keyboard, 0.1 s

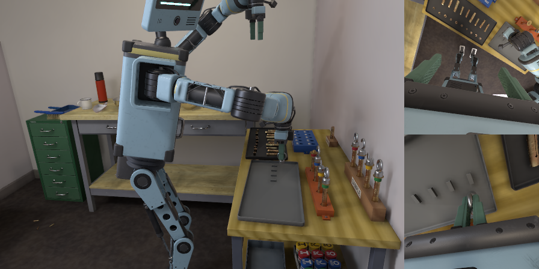R 305 501 1165, 0 100 0, 37 0 93, 7. L 238 22 1393, 1 100 0, 10 0 -99, 110. Base. Camera 558, -2 31 95, 100 6 0

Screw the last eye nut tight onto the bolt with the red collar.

R> d7 r10 s6 e4 x7
